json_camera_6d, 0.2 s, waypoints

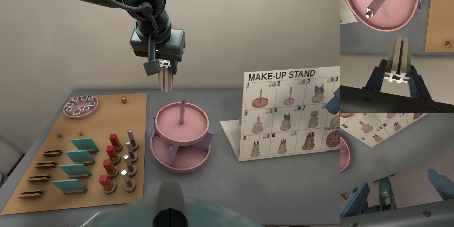R 351 -8 261, 1 72 70, 99 10 -12, 110. L -12 -127 427, 14 28 95, -96 -20 20, 39. Base. Camera 498, 0 -71 -70
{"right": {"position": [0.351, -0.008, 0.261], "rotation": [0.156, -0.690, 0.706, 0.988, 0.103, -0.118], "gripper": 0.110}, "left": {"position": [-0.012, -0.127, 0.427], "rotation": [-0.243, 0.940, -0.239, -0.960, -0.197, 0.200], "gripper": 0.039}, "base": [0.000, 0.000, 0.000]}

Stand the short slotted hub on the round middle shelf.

{"right": {"position": [0.351, -0.008, 0.262], "rotation": [0.156, -0.691, 0.706, 0.988, 0.103, -0.118], "gripper": 0.110}, "left": {"position": [0.017, -0.115, 0.385], "rotation": [-0.286, 0.930, -0.229, -0.944, -0.232, 0.236], "gripper": 0.030}, "base": [0.000, 0.000, 0.000]}
